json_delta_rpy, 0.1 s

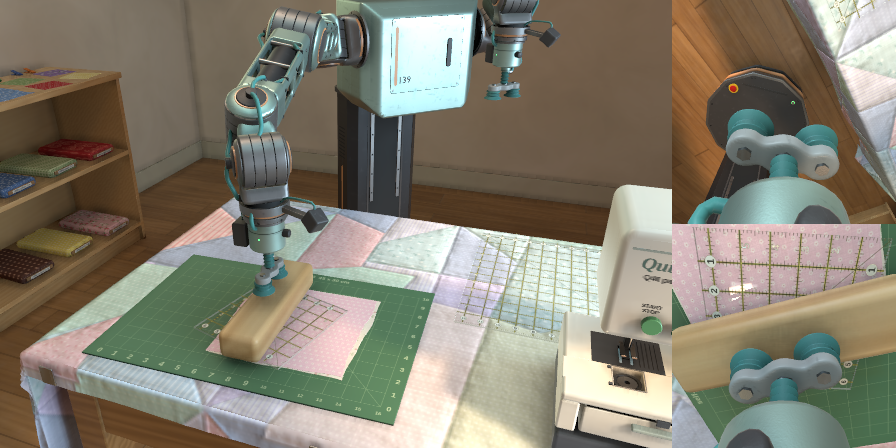R 644 -582 69, 0 1 -100, 74 -67 0, 40. L 458 -31 247, 0 0 -100, 0 -100 0, 40. Camera 1343 -786 510, -82 37 -43, 41 91 -1

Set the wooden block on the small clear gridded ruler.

{"right": {"position": {"x": -7.2, "y": 5.3, "z": 16.8}}}
